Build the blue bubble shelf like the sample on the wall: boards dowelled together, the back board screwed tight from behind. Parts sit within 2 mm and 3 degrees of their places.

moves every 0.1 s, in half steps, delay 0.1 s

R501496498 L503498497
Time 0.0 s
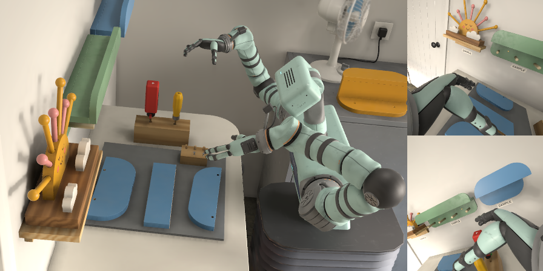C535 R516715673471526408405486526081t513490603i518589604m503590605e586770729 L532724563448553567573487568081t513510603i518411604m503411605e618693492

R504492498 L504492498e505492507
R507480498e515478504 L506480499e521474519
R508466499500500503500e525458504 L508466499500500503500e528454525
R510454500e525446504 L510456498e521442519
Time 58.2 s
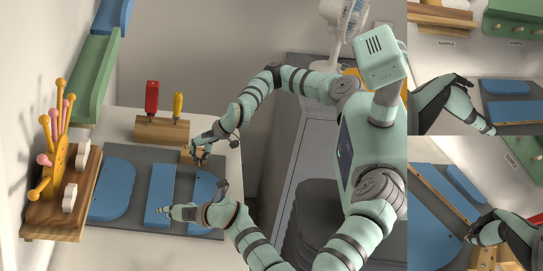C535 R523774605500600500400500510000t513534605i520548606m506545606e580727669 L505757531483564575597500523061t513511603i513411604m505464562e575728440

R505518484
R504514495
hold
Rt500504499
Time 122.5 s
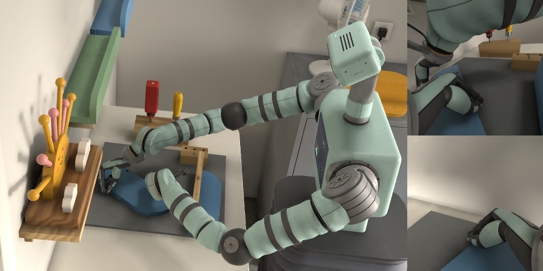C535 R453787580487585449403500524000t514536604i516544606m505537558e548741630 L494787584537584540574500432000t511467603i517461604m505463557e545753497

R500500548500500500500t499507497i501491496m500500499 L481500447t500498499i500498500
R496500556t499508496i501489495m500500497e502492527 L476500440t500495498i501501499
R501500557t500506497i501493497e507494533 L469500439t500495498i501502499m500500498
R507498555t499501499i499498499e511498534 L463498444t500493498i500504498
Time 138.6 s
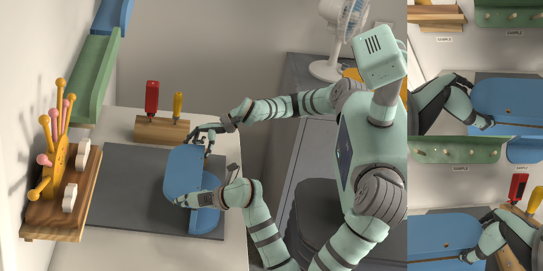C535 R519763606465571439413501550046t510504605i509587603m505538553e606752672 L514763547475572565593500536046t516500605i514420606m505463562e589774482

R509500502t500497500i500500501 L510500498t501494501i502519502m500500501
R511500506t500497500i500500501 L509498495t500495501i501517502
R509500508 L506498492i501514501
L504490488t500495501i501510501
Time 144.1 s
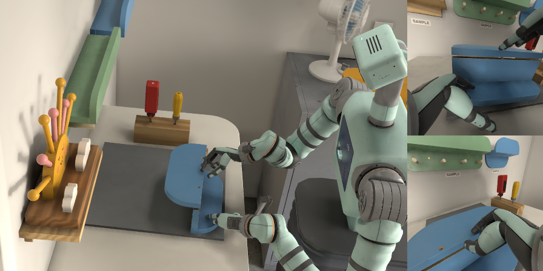C535 R526759576440567456441500581012t512522604i513556605m505536562e596774627 L540784556491564577600502509053t513505605i513416605m505463563e615779472

R501518498e513506503
R500520497e517508498 Li494506500
R498522499i498502500e513506503
R497524497
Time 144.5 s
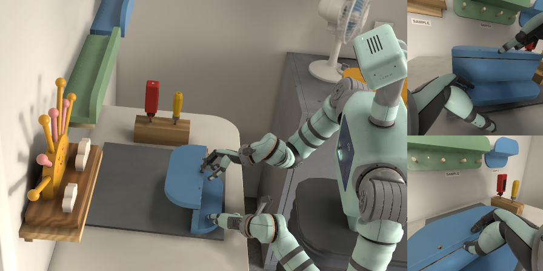C535 R526761576439566457441499581013t513521604i515557605m505536562e598775628 L541784556491564577600503509053t513505605i512415604m505463563e615778472

R497522497
Ri496502501 Li494506501
Li494507501
Ri495502501
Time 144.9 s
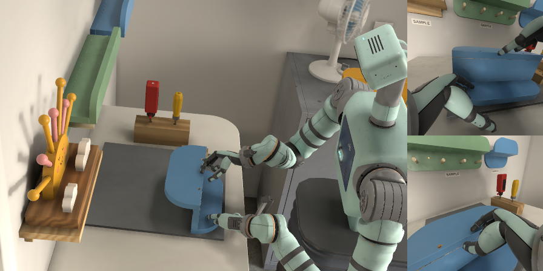C535 R527761576438566457441498581014t513521604i516557605m505536562e599775628 L541784556491564577600503509053t513505605i512415605m505463563e615779472

Ri494502501
L497508500
R493516499 Li495507501
R495496503498498493500i494502500
R498476512498494493500i493502500 Li495508501
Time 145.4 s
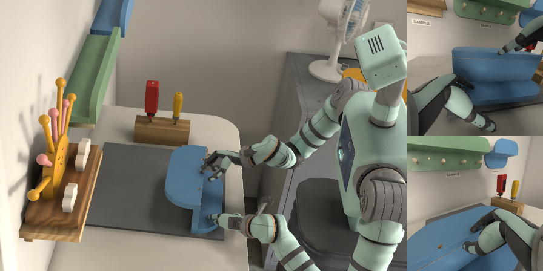C535 R527760576439566456441499580014t513521604i513557606m505536562e599775628 L541784556491564577600503509053t513505605i512416605m505463563e615779472

R507472536499484494500i494502499e501494537
R517480562503472497500i499499499e514482591
R525488574503466497500i500498499e529472618 Li495505500
R527494575504466495500i501499499e540460627
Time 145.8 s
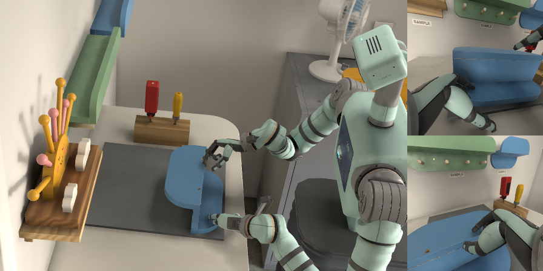C535 R530756587450569447427500568014t513521604i512558605m505536562e602772644 L540784556491564577600503509052t513505605i512418606m505463563e616779472

R522504569504468495500e549452618 L502512501i495505500
R516514557503472497500e555450601
R508528532501484498500e548472559 L500514500i495505501
R498538512
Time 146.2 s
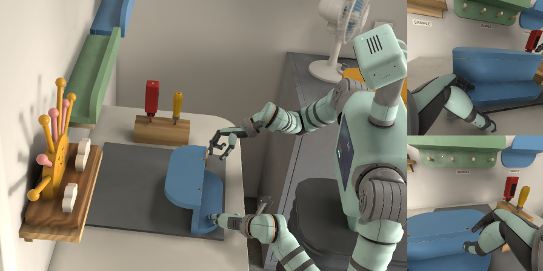C535 R534760599463571440415500553014t513521604i513558605m505536562e612763664 L541784556490564577599503510052t513505605i513417605m505463563e616779471

R494536501500500500500
R494528498 Li495505500
R493514499
R490504500
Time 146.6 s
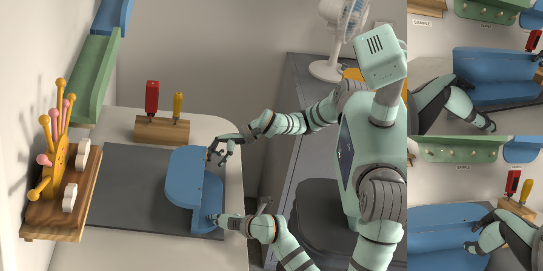C535 R533766599463571440415500552014t513521604i513558605m505536562e616764664 L541784555490564577599503510052t513505605i513417606m505463563e616779471

R490498500 Li494504500
R492498501
R492498501i500500501 Li494504500
R490498500
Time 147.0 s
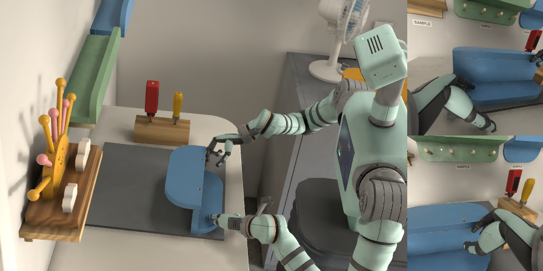C535 R532766599463571440415500553013t513521604i513557605m505536562e615764664 L541784556490564577599503510053t513505605i513416606m505463563e616779472

hold
R498500499
R510500498i500502500
R517498498
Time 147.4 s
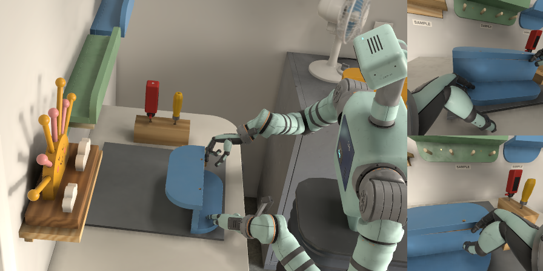C535 R532766599463571440415500553014t513521604i513557606m505536562e615764664 L541784555490564577599503510053t513505605i513417606m505463563e616779472

R511498499 Li493504499
hold
R500500500 L499512502
Ri500499500
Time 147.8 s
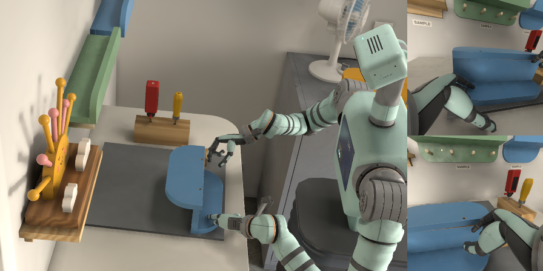C535 R534766599463571440415500553014t513521604i513558605m505536562e616764664 L541784556490564577599503510053t513505605i513416605m505463563e616779472

R498498496 Li493505500
R499498479496508499500
R500498462490516497500
R501496442485524496500e479548417
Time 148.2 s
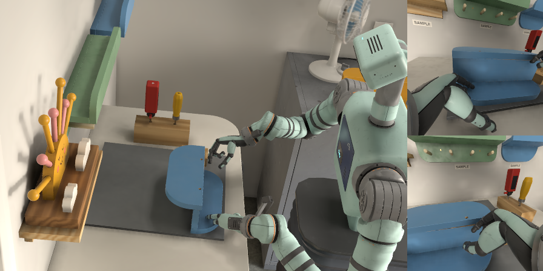C535 R534766595460569439418503558014t513521604i513557605m505536562e615769657 L541784556490564577599504510053t513505605i513416605m505463563e616779472

R501496429482528493500e477554392
R498496422482530493500e482550375
R495496419482532493500e486536371 Li493506501
R490496420482530493500e488522378
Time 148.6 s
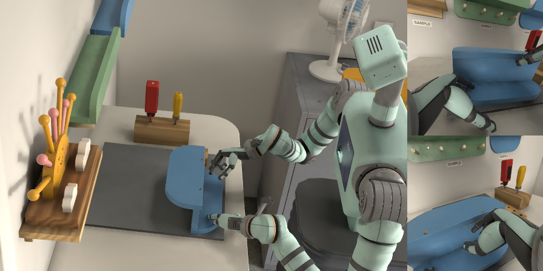C535 R534765578449563441434515573014t513521604i513557605m505536562e611779631 L541784556490564577599504510053t513505605i513416605m505463563e616779472

R484498423484526495500e489510389
R484500436485522496500e490502413
R489500453490516497500e492498440
R492500468494512498500e492496463
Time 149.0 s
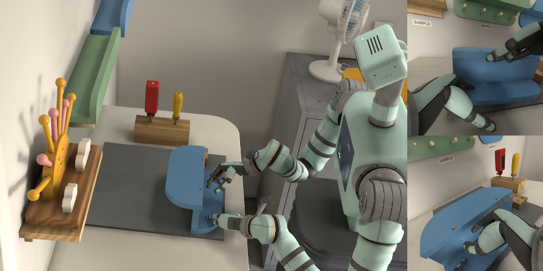C535 R531765564441559444448526581014t513521604i513557605m505536562e609780612 L541784556491563577600503509052t513505605i513417606m505463563e616779472

R492498478494508498500e488494480 Li493504499
R490498490496504499500e485494496
R488500498e485496509
R489500501e488496508
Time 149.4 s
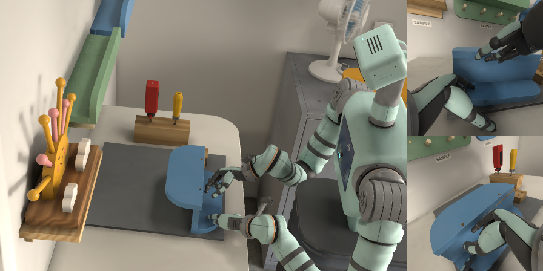C535 R529765561439557445452528583014t513521604i513557605m505536562e606779610 L541784556491563577599504509053t513505605i513416605m505463563e616779472

R490498502
R493498502
R493498502i500501500
hold
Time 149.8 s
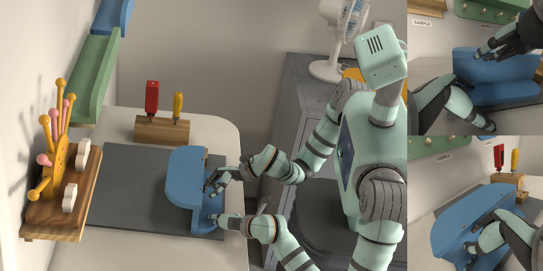C535 R528765561440557445451528583013t513521604i513556605m505536562e605778610 L541784556490564577599504509053t513505605i513416605m505463563e616779472

Ri500502500 Li493506500
R502498501
R509498502
R513500500
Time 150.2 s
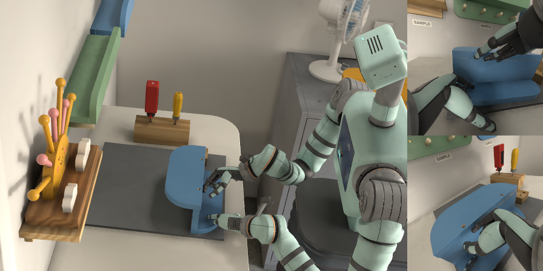C535 R529765561440557445451528583014t513521604i513558605m505536562e605778610 L541784556491563577599504509053t513505605i513416605m505463563e616779472

R514500498
R510498500 Li493506501
hold
hold
